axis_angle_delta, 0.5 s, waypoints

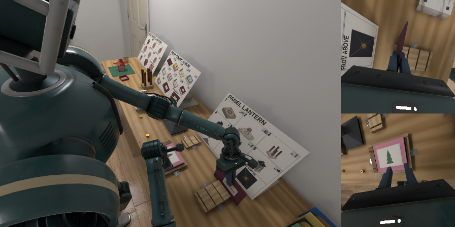R 322 26 95, 36 29 -89, 16 -96 -24, 33. L 547 -150 86, 4 -41 -91, -99 -11 1, 8. Base. Camera 164 -336 714, 31 69 -66, 93 -35 7

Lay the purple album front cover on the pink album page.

left position: 0.0 0.0 0.7; rotation: 0.03 -0.40 0.91 0.1; gripper: 0.0
base: 0.0 0.0 0.0
